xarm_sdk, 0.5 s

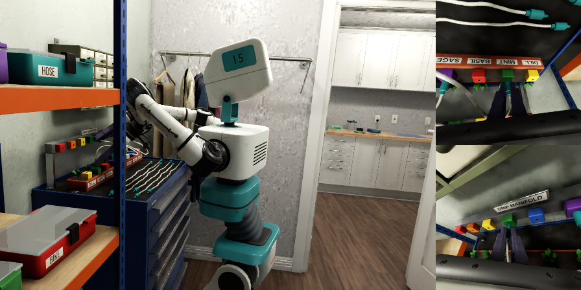R 694 53 168, 56 59 -58, 24 -79 -57, 11. L 576 171 99, 61 37 -70, -53 85 0, 11. Base. Camera -364 1088 427, 39 -90 -18, -91 -41 6
right.set_servo_cartesian([694.1, 53.2, 168.2, -135.5, -35.7, -12.7])
right.set_gripper_position(73)
left.set_servo_cartesian([575.9, 171.2, 99.0, -179.7, 45.4, -148.0])
left.set_gripper_position(74)
base.move(0.0, 0.0, 0.0)

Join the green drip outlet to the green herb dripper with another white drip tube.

right.set_servo_cartesian([709.7, 51.9, 172.5, -134.2, -37.0, -14.8])
right.set_gripper_position(0)
left.set_servo_cartesian([577.1, 176.0, 62.7, -181.4, 41.3, -149.2])
left.set_gripper_position(0)
base.move(-0.3, -0.1, 0.0)
